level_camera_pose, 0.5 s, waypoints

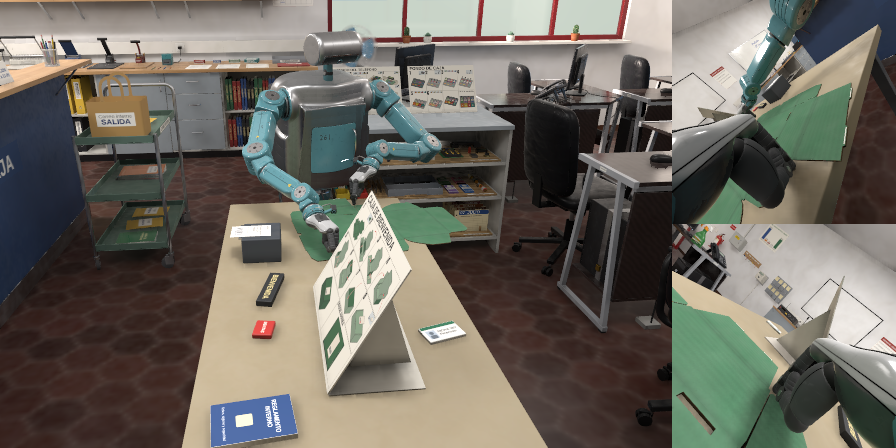R -9 705 1420, 18 90 -40, 37 -44 -82, 0, tips 21 44 80, 17 48 125, 6 44 75. L 64 704 1873, -14 96 -25, 47 28 84, 0, tips 21 -44 81, 17 -46 124, 6 -44 75. Base. Camera 715, 0 39 92, 100 0 0
R498676605518590460537456418000t500500500i500500500m500500500 L516676718486596475547528584000t500500500i500500500m500500500 B500500500

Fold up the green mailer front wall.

R498676609518590460537456418000t500501500i499499500m500500501 L516676719486596477549527583000i499497501m501500500
